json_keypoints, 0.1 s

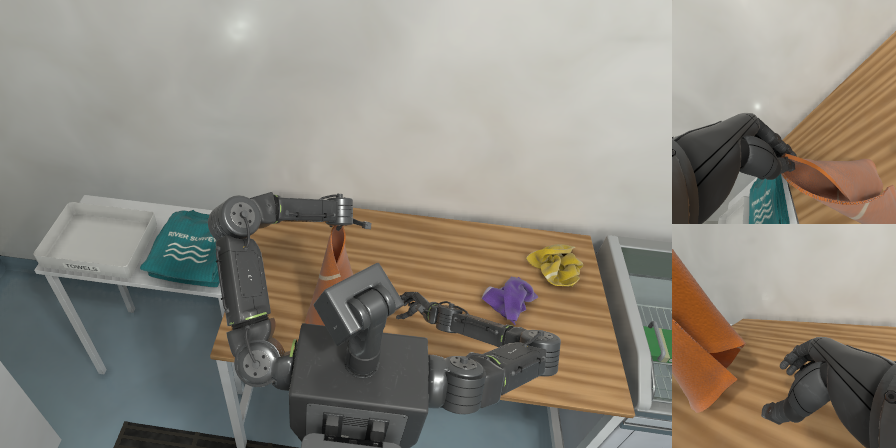R 526 -139 215, 3 71 -70, 100 -4 0, 49, tips 13 8 105, 18 70 105, 3 70 105, -11 70 102, -23 72 92. L 587 71 497, 8 10 -99, -100 -1 -8, 0, tips 11 -35 105, 19 -42 106, 4 -43 106, -11 -38 102, -24 -40 92. Base. Camera -517 -1 1651, 69 5 -72, 11 -99 3
{"right": {"points": [522.5, -223.9, 299.6, 491.4, -137.3, 215.1, 560.6, -140.0, 215.3], "thumb": [12.5, 8.3, 104.8], "index": [17.5, 69.9, 105.0], "middle": [3.2, 70.2, 105.4], "ring": [-10.6, 70.3, 102.2], "little": [-23.3, 72.2, 91.9]}, "left": {"points": [577.2, 58.1, 616.2, 576.9, 70.4, 496.4, 596.8, 70.6, 498.0], "thumb": [11.2, -34.8, 104.5], "index": [18.7, -42.3, 105.6], "middle": [3.9, -42.8, 105.6], "ring": [-10.5, -38.1, 101.7], "little": [-23.5, -40.4, 91.7]}, "base": [0.0, 0.0, 0.000]}

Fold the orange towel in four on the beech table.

{"right": {"points": [525.1, -224.0, 296.1, 493.1, -138.0, 211.5, 562.0, -139.8, 211.6], "thumb": [12.6, 8.4, 104.8], "index": [17.6, 70.0, 105.0], "middle": [3.6, 70.7, 104.9], "ring": [-10.5, 70.3, 102.1], "little": [-23.5, 71.5, 91.8]}, "left": {"points": [576.9, 58.6, 613.6, 576.6, 70.9, 493.8, 596.5, 71.1, 495.5], "thumb": [16.9, -67.0, 85.4], "index": [14.9, -22.2, 95.8], "middle": [4.2, -32.7, 100.0], "ring": [-10.5, -38.9, 101.7], "little": [-23.4, -41.1, 91.7]}, "base": [0.0, -0.2, 0.000]}
